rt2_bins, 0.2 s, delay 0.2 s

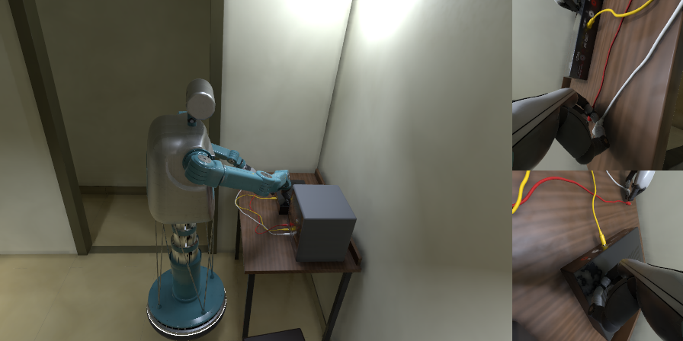R 586 4 62, 42 -41 -81, 16 91 -38, 0, tips 17 39 106, 20 48 107, 7 45 63. L 461 383 2, 25 40 -88, -85 53 0, 2, tips 18 -34 106, 19 -57 107, 7 -45 64. Base. Camera -92 -1327 1149, 28 81 -51, 96 -27 8

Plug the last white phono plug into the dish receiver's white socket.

0 128 128 128 128 128 128 254 128 128 128 128 128 128 128 128 128 128 128 132 128 128 128 255 128 128 128 128 128 128 128 129 130 128 128 128
